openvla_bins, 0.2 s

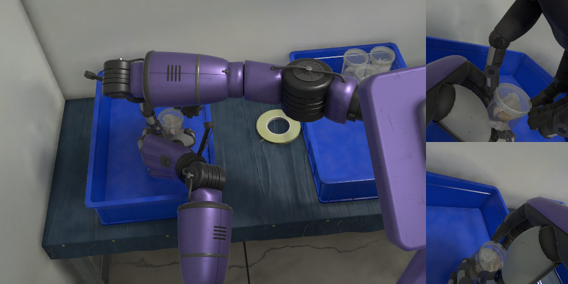R -139 -83 1506, 8 61 79, 62 -64 44, 73, tips 32 33 217, 37 132 219, 5 132 219, -22 127 213, -48 132 192. L -133 -32 1554, 12 -33 94, 99 5 -11, 69, tips 26 -33 218, 36 -128 219, 7 -128 219, -21 -120 212, -48 -125 191. Camera 2017, -6 -62 -78

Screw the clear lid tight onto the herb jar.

128 128 128 128 128 128 88 128 128 128 128 128 128 128 128 128 128 128 128 128 128 128 128 128 128 128 128 128 82 128 128 128 128 128 128 128 128 128 128 130 128 128 128 128
